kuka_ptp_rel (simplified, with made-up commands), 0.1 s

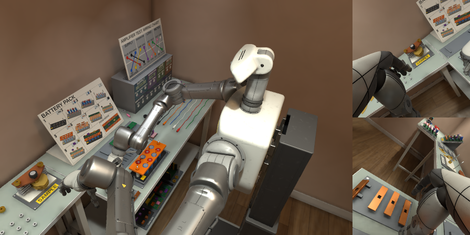R joints 70 17 -87 95 62 -39 11, 521 195 35, 0 2 -100, 6 100 2, 51, tips 11 5 134, 16 97 135, 7 47 80, -11 44 71. L joints -15 97 6 144 53 -58 64, 464 401 247, 0 0 -100, -100 0 0, 104, tips 9 10 133, 25 -112 135, 7 -113 135, -11 -113 131. Torso joints 753. Base. Camera -19 739 1013, 33 -71 -62, -89 -46 5

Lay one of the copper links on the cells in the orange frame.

R: PTP_REL {A1 -0.34, A2 -0.20, A3 -0.18, A4 -0.47, A5 -0.14, A6 0.28, A7 -0.29}
R: GRIP(44.5)
R: SET_thumb({thumb_x -0.3, thumb_y 0.9, thumb_z 0.0})
R: SET_index({index_x -0.1, index_y -0.9, index_z 0.0})
L: PTP_REL {A1 0.04, A2 0.03, A3 -0.05, A4 0.00, A5 -0.01, A6 0.01, A7 0.03}
